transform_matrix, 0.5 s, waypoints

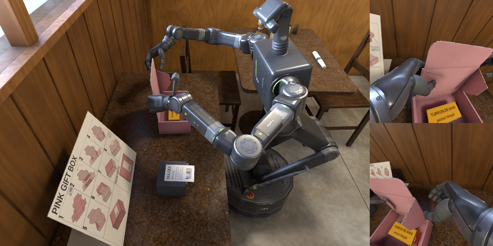R 606 -174 206, 2 76 -65, 100 -3 0, 39, tips 15 19 125, 21 74 125, 4 73 125, -12 74 122, -27 76 109. L 603 55 181, 0 -79 -62, -100 1 -1, 2, tips 17 -43 121, 23 -60 125, 4 -60 124, -12 -60 122, -26 -61 109. Base. Camera 544 960 899, -6 -72 -70, -100 8 0
right matrix: 0.017 1.000 0.025 0.606 0.647 -0.030 0.762 -0.174 0.762 0.003 -0.648 0.206; gripper: 0.039; thumb: 0.015 0.019 0.125; index: 0.021 0.074 0.125; middle: 0.004 0.073 0.125; ring: -0.012 0.074 0.122; little: -0.027 0.076 0.109
left matrix: -0.013 -1.000 -0.002 0.603 -0.616 0.009 -0.788 0.055 0.788 -0.009 -0.616 0.181; gripper: 0.002; thumb: 0.017 -0.043 0.121; index: 0.023 -0.060 0.125; middle: 0.004 -0.060 0.124; ring: -0.012 -0.060 0.122; little: -0.026 -0.061 0.109
base: 0.000 0.000 0.000

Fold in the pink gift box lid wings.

right matrix: 0.026 0.999 0.023 0.675 0.777 -0.035 0.629 -0.147 0.629 0.001 -0.777 0.289; gripper: 0.046; thumb: 0.015 0.016 0.125; index: 0.021 0.078 0.125; middle: 0.004 0.076 0.125; ring: -0.012 0.077 0.122; little: -0.027 0.080 0.109
left matrix: -0.023 -0.999 -0.025 0.621 -0.619 0.034 -0.784 0.054 0.785 -0.002 -0.620 0.177; gripper: 0.000; thumb: 0.021 -0.071 0.104; index: 0.020 -0.037 0.114; middle: 0.004 -0.052 0.120; ring: -0.012 -0.058 0.122; little: -0.027 -0.061 0.109
